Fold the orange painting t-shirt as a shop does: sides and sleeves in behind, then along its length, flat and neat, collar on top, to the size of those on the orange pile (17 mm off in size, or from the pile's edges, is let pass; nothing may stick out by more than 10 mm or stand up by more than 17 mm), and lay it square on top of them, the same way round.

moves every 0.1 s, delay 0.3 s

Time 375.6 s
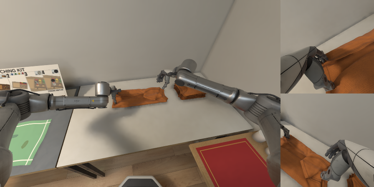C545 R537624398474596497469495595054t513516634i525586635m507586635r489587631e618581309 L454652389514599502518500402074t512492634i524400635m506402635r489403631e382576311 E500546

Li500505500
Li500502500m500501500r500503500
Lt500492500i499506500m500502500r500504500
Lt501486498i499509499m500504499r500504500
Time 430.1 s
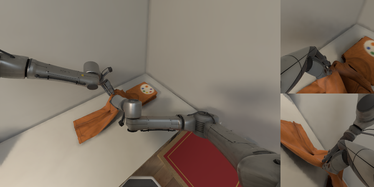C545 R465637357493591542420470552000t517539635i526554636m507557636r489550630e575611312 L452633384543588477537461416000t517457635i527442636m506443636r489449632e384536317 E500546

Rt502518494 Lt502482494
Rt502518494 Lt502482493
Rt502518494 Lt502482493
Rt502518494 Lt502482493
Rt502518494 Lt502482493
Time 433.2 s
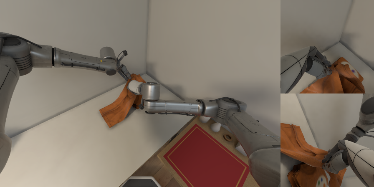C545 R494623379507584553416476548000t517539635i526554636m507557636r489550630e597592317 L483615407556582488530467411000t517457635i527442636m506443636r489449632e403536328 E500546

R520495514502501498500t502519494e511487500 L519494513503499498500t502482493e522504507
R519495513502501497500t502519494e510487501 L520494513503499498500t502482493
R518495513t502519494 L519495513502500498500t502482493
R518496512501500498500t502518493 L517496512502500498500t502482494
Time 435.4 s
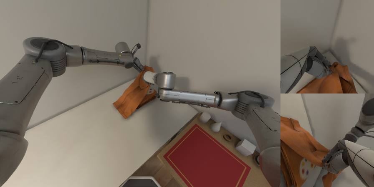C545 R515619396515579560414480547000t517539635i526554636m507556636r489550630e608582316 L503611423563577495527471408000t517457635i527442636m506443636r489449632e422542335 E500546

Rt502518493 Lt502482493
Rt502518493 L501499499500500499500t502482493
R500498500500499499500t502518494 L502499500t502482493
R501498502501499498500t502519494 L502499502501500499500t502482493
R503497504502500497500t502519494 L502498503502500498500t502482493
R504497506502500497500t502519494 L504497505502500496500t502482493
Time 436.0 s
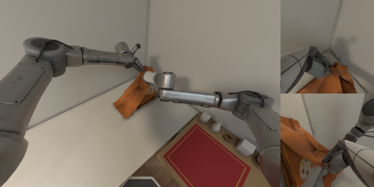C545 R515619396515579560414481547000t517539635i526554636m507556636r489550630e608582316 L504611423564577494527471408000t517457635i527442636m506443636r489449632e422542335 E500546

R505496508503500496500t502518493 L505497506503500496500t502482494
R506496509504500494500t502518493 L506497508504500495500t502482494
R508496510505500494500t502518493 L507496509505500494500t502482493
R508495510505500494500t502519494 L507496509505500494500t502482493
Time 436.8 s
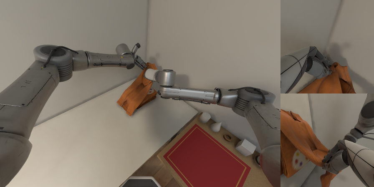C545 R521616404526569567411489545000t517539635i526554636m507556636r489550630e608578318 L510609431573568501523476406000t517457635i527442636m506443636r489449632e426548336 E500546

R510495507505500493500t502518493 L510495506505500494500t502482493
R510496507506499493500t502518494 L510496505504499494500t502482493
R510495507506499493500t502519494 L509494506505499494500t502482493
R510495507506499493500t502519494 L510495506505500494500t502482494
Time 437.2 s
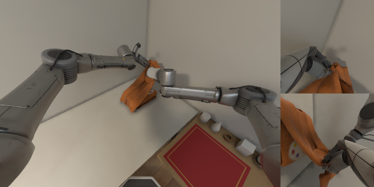C545 R526614409532561573410494544000t517539635i526554635m507556636r489550630e608577318 L514607435579561505521481404000t517457635i527442636m506443636r489449632e429553336 E500546

R510495507506499493500t502519494e501495501 L510495505505500494500t502482494
R510496506506499493500t502518493 L509494504504499494500t502482493
R509495505506499493500t502518493 L508495504504499495500t502482493
R507496504505499494500t502518493 L507495503504500495500t502482493
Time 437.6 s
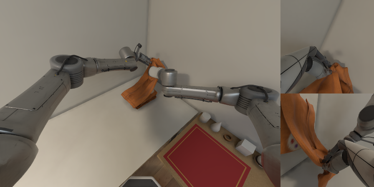C545 R531612413536550578409500542000t517539635i526554636m507556636r489550630e609576317 L519604439584554509520485403000t517457635i527442636m506443636r489449632e433558336 E500546

R506496503504499496500t502519494 L506496501503500496500t502482493
R504497502503499497500t502519494 L503497500502500497500t502482493
R502498501502500498500t502519494 L502498499502500498500t502482493
R501498500501500498500t502518494 Lt502482493
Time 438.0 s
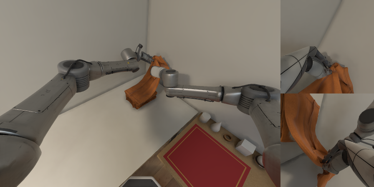C545 R534610415539542582409504541000t517539635i526554635m507556636r489550630e610575317 L522603442587548512519489403000t517457635i527442636m506443636r489449632e436561336 E500546

Rt502518493 Lt502482493
Rt502518493 L499498496t502482493
Rt502518494 Lt502482493
Rt502519494 Lt502482493
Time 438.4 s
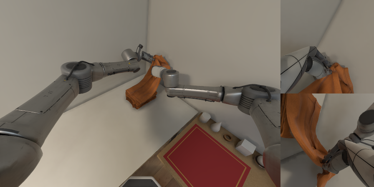C545 R535610416540538583409506541000t517539635i526554635m507556636r489550630e611575317 L523602443588546512519490402000t517457635i527442636m506443636r489449632e438563335 E500546

Rt502519494 Lt502482493
Rt502519494 Lt502482493
Rt502518493 L499499494t502482493
Rt502518493 Lt502482494
Rt502518493 L498499495t502482494
Rt502519494 Lt502482493
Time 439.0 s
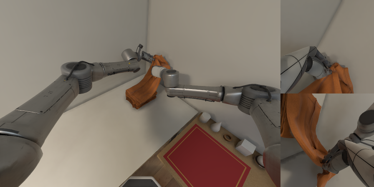C545 R535610416540539583409506541000t517539635i526554635m507556636r489550630e611575317 L524602443588546513519490402000t517457635i527442636m506443636r489449632e438563335 E500546

Rt502519494 Lt502482493
Rt502519494 Lt502482493
Rt502518494 Lt502482493
Rt502518493 Lt502482493
Rt502518493 Lt502482493
R499499499t502518493 Lt502482493
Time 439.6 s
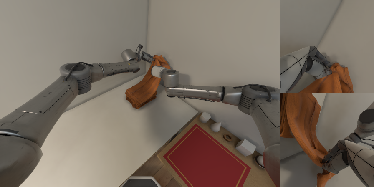C545 R535610416540539583409506541000t517539635i526554635m507556636r489550630e611575317 L523602442588546513519490402000t517457635i527442636m506443636r489449632e437564335 E500546

R499501498501499499500t502519494 L499500495501499499500t502482493
R499503498502498498500t502519494 L498502495502499498500t502482493
R500505498503497498500t502519494 L498504495502500497500t502482493
R500506498504496497500t502518494 L498505494502500497500t502482493
R500508497504495495500t502518493 L497507493503500496500t502482493
R499510497505494493500t502518493 L496507493504500495500t502482493
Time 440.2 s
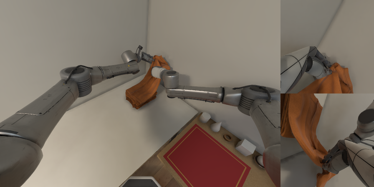C545 R535611416538536585408507539000t517539635i526554635m507556636r489550630e611577316 L523603442589544514520492402000t517457635i527442636m506443636r489449632e436569334 E500546

R499511497506494493500t502518494 L494508493504500495500t502482493
R499510496506493493500t502519494 L494508492504500494500t502482493
R498507496506493492500t502519494 L495507492504500494500t502482494
R499506497505494492500t502518494 L495505492503500495500t502482494
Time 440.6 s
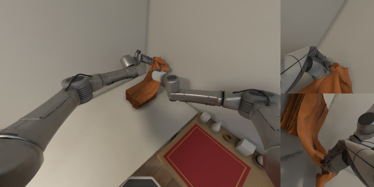C545 R535616415534526590406513532000t517539635i526554635m507556636r489550630e612580314 L522606440591538516519495402000t517457635i527442636m506443636r489449632e434579331 E500546

R498505497505494492500t502518494 L494503493503500495500t502482493
R498503496505494492500t502518494 L494502493504500495500t502482493
R498502495505494492500t502518494 L494501493504500495500t502482493
R497502495505494491500t502518494 L493501492504500495500t502482493
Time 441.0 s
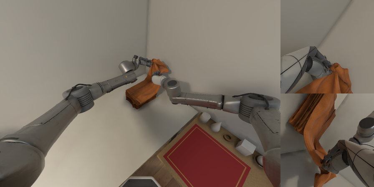C545 R534618414527515595405522524000t517539635i526554635m507556636r489550630e613583312 L519608438594530518519499402000t517457635i527442637m506443636r489449632e433588327 E500546

R496502495505494491500t502518494 L492501491504501495500t502482493
R495501494505494490500t502518494e499497502 L491501491503501495500t502482493
R494501493505494490500t502518494e499496503 L490500491503500495500t502482493
R494500493505495490500t502518494e498497503 L490501490503500495500t502482493
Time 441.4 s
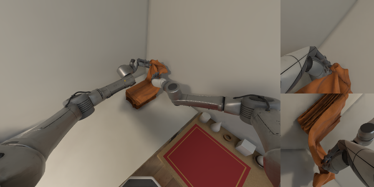C545 R533619413521505598407531518000t517539635i526554635m507556636r489550630e614583311 L517609436595524519519503402000t517457635i527442636m506443636r489449632e432594324 E500546

R493500493505495491500t502518494e497498503 L491501490503500495500t502482493
R493500493505496491500t502518494 L491500491503500496500t502482493
R494500494504496492500t502518494 L492501491503500497500t502482493
R495500494503497493500t502518494 L492500493502500497500t502482493
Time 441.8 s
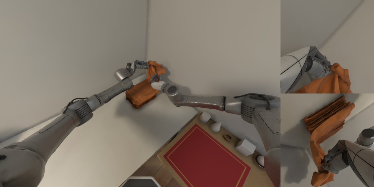C545 R530620410511494599412545513000t517540635i526554635m507556636r489550630e614581312 L513610432597516520519506402000t517457635i527442636m506443636r489449632e429602319 E500546

R496499495502498494500t502518494 L494500494502500498500t502482493
R496499497501499496500t502518494 L496498495501500498500t502482493
R498499498501499498500t502518494 L497499496t502482493
Rt502518494 Lt502482493
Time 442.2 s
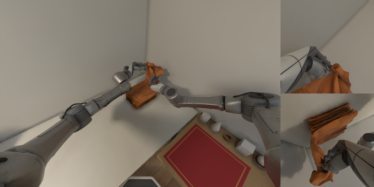C545 R528620408507488599416553512000t517540635i526554635m507556636r489550630e614580313 L510610430597512521520508402000t517456635i527442636m506443636r489449632e427606316 E500546

Rt502518494 Lt502482493
Rt502518494 L500498499501500500500t502482493
Rt502518494 Lt502482493
Rt502518494 Lt502482493
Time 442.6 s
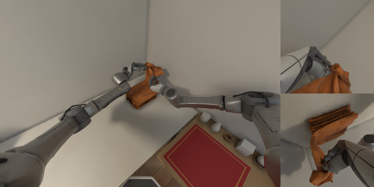C545 R528620408505487599417555511000t517540635i526554635m507556636r489550630e613580313 L509610429597510521520509402000t517456635i527442636m506443636r489449632e426607315 E500546

Rt502518494 Lt502482493
Rt502518494 Lt502482493
Rt502518494 L500499499t502482493
Rt502518494 L500499500t502482493
Rt502518494 L500499500t502482493
Rt502518494 Lt502482493
Rt502518494 Lt502482493
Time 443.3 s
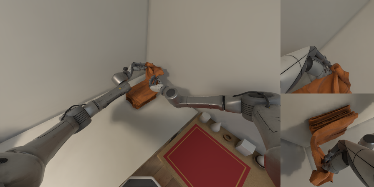C545 R528620408505487599417555511000t517540635i526554635m507556636r489550630e613580313 L509610429597510521520509402000t517456635i527442636m506443636r489449632e427607315 E500546

Rt502518494 Lt502482493
Rt502518494 Lt502482493
R498499498500500499500t502518494 L499499498t502482493
R498499498501500498500t502518494 L497499497t502482493
R497499497502499496500t502518494 L495499496500501499500t502482493
R496500495503499494500t502518494 L493500494501501498500t502482493
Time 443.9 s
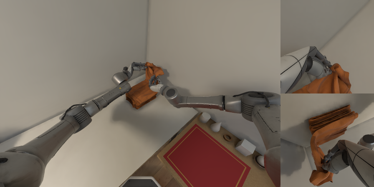C545 R528620408505487599417555511000t517540635i526554635m507556636r489550630e613580313 L509610430597510521520509402000t517456635i527442636m506443636r489449632e427606315 E500546

R494501494504498491500t502518494 L491501492502500498500t502482493
R493502493505497489500t502518494 L489503490503500497500t502482493
R492503492506497488500t502518494 L488504489503500496500t502482493
R492504491506498488500t502518494 L488504489503500496500t502482493
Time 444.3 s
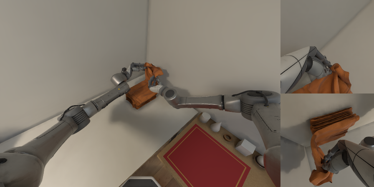C545 R526620406502484599421561512000t517540635i526554635m507556636r489550630e613579314 L507610428598509520519510402000t517456635i527442636m506443636r489449632e425607314 E500546

R492504491506498489500t502518494 L488506488503500497500t502482493
R491504492505498489500t502518494e490498508 L488506488503500497500t502482493
R491504492505498489500t502518494e490497508 L487506489502500497500t502482493
R491504492505499490500t502518494e489500507 L487507489502501497500t502482493
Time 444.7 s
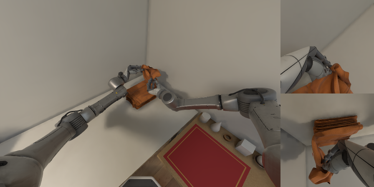C545 R523622403495475597433573515000t517540635i526554635m507556636r489550630e611578316 L502612424598503521520513403000t517456635i527442636m506443636r489449632e422612310 E500546

R491505492505499490500t502518494 L487508489502501497500t502482493
R491506493505499490500t502518494 L487510489502500497500t502482493
R493506493504499491500t502518494 L488509489502500497500t502482493
R493506493503500493500t502518494 L490509490502500498500t502482493
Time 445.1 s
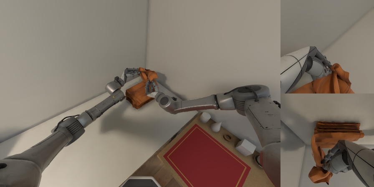C545 R519624400488469594445581520000t517540635i526554635m507556636r489550630e607577319 L497615420598498520520515403000t517456635i527442636m506443636r489449632e419615305 E500546

R494505494503500495500t502518494 L493507493501500498500t502482493
R497503496502500497500t502518494 L495505495t502482493
R498501498501500498500t502518494 L497503497t502482493
Rt502518494 L499500498t502482493
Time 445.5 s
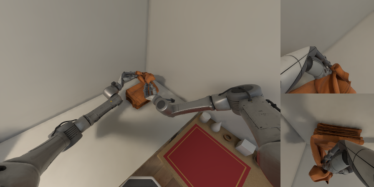C545 R515627397482465592455586525000t517540635i526554635m507556636r489550630e603579321 L491620416598494521521517404000t517456635i527442636m506443636r489449632e416619300 E500546

Rt502518494 L500498498501500500500t502482493
Rt502518494 Lt502482493
Rt502518494 Lt502482493
Rt502518494 Lt502482493
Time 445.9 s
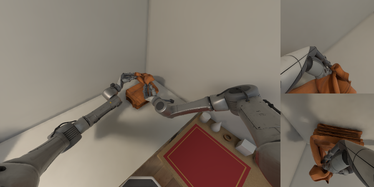C545 R515628397482464591457587525000t517540635i526554635m507556636r489550630e602579321 L491621415598494521522517404000t517456635i527442636m506443636r489449632e416619300 E500546

Rt502518494 L500499499t502482493
Rt502518494 Lt502482493
Rt502518494 Lt502482493
Rt502518494 Lt502482493
Rt502518493 Lt502482493
R501499498501499499500t502518493 L500500498t502482493
R501500498501499496500t502518494 L500501498t502482493
R501501497500499493500t502518494 L499502498t502482493
R500502496500498491500t502518494 L497503497t502482494
R499502496500498488500t502518494 L496504496t502482494
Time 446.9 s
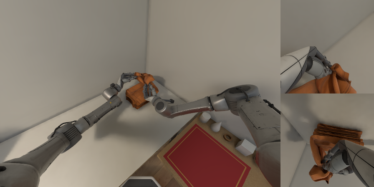C545 R515628397481464591457587525000t517540635i526554635m507556636r489550630e602579321 L491621415598494521522518404000t517456635i527442636m506443636r489449632e416620300 E500546

R499502496500498485500t502518494 L496505496t502482493
R499502495500498484500t502518494e491486509 L495505496t502482493
R500502495501499484500t502518494e489485510 L495505496t502482493
R499502495501500484500t502518494 L496505497t502482493
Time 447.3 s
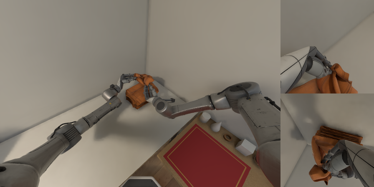C545 R514629396472468590472593525000t517540635i526554635m507556636r489550630e601574323 L489623414598494521522518404000t517456635i527442637m506443636r489449632e415620299 E500546

R499502495500500484500t502517494 L496505497t502482493
R500502496500501484500t502517494 L496504497t502482493
R499502496501501484500t502517494 L496503497t502482493
R499502495501502483500t502517494 L497503497499500501500t502482493
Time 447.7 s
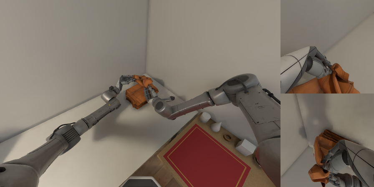C545 R514631394463474589495597525000t517540635i526554635m507556636r489550630e597568327 L488626413598494521521518404000t517456635i527442637m506443636r489449632e415621298 E500546

R499501495502503483500t502517494 L497503497t502482493
R499501495502503483500t502517494 L497503497499500501500t502482493
R499502496502503484500t502517494 L497502498499500502500t502482493
R499501496502503487500t502517494e480495507 L498501498t502482493
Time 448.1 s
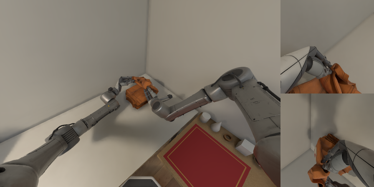C545 R514633392459483590519594527000t517540635i526554635m507556636r489550630e591564330 L486628412598495521521517404000t517456635i527442636m506443636r489449632e413621297 E500546

R500500497501503491500t502517494e484497505 L499501498499500501500t502482493
R500500498501502494500t502517494 L499501499499500501500t502482493
R500500498501501496500t502517494 Lt502482493
Rt502517494 Lt502482493
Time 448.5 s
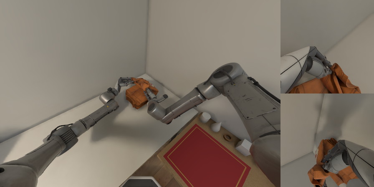C545 R513634391459489591540587529000t517540635i526554635m507556636r489550630e584562333 L485630412598497521521516404000t517456635i527442636m506443636r489449632e412621297 E500546

R500499499t502517494 Lt502482493
Rt502517494 Lt502482493
Rt502517494 Lt502482493
Rt502517494 Lt502482493
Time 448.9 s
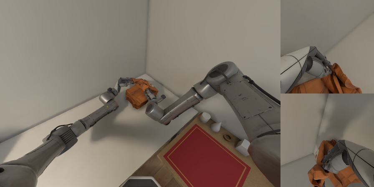C545 R513634391460490591545585529000t517540635i526554635m507556636r489550630e582562333 L485630412598498521521515403000t517456635i527442636m506443636r489449632e412620297 E500546

Rt502516494i497490496m499495497r500501500 Lt502482493
Rt500507497i498499499m500503499r500508501 Lt502482493
Rt499494499i499512501m500512500r500518501 Lt502482493
Rt498488500i499518500m500515500r500521501 Lt502482493
Rt498487500i499517499m500513500r500514500 Lt502482493
Rt499492500i500509499r500508500 Lt502482493
Rt500498500i500502500m500502500r500506500 Lt502482493
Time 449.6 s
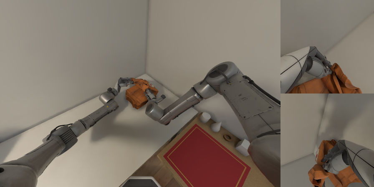C545 R513634391460490591545585529003t517540634i525558636m507560635r489558631e582562333 L485630412598498521521515403000t517456635i527442636m506443636r489449632e412620297 E500546

Rr500506500 L501499499t502482493
Rr500506501 Lt502482493
R500500500500500501500r500507501 Lt502482493
R500500500499500501500 Lt502482493
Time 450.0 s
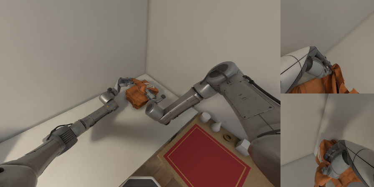C545 R513634391460490591545585529029t515528634i525573635m506573635r489570631e582562334 L485630412598497521521515403000t517456635i527442636m506443636r489449632e412620297 E500546

R499500501498500501500r499506501 Lt502482493
R497500501498500502500 Lt502482493
R495499500498500504500 Lt502482493
R492499499497500505500 Lt502482493
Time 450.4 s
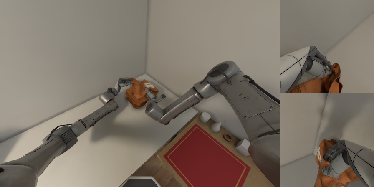C545 R513634391460491591544586527028t515529634i525573636m506573635r489573631e582561334 L485630412598498521521515403000t517456635i527442636m506443636r489449632e412620297 E500546

R491499497496500505500 Lt502482493
R490499495496500505500r499501500 Lt502482493
R490499493496500505500 Lt502482493
R489499492496500505500r499500500 Lt502482493
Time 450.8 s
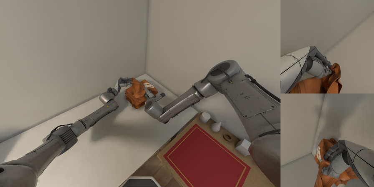C545 R510633391461494592539589523028t515529634i525573636m506573635r489576632e582561333 L485630412598498521521515403000t517456635i527442636m506443636r489449632e412620297 E500546

R489499492496501504500r499499500 Lt502482493
R489500491496501504500 Lt502482493
R489500490496500505500r500498500 Lt502482493
R490500490496500504500 Lt502482493
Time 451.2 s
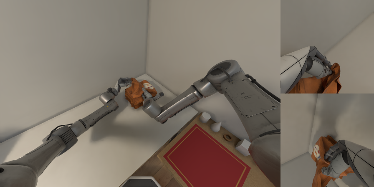C545 R507633389461497592534592518028t515529634i525573636m506573635r488576632e582561334 L485630412598498521521515403000t517456635i527442636m506443636r489449632e412620297 E500546

R492499492497500503500r501498500 Lt502482493
R494499494498500503500 Lt502482493
R496500495 Lt502482493
R498500497499500501500 Lt502482493
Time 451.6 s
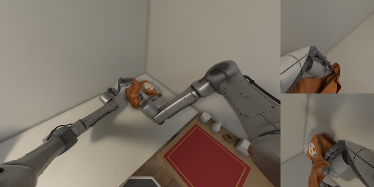C545 R501634385462501593528595511028t515529634i525573636m506573635r488574632e580562334 L485630412598498521521515403000t517456635i527442636m506443636r489449632e412620297 E500546

Lt502482493
Lt502482493
Lt502482493
Lt502482493
